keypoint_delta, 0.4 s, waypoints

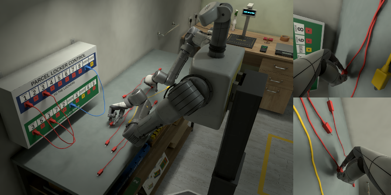R 78 1000 1648, 31 77 56, -88 0 48, 2, tips 16 37 134, 17 65 135, 7 47 72, -11 44 63. L -172 1000 1211, -34 77 -54, 85 0 -53, 1, tips 17 -38 134, 17 -64 135, 7 -48 72, -11 -44 64. Base. Camera 1028, 2 56 83, 100 -3 0

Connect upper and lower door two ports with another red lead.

R537430469474503512480503502t500510497i501490497m500500497r500501498 L535450479488501510497501507t501484494i502516494m500500496r500499497 B500500500
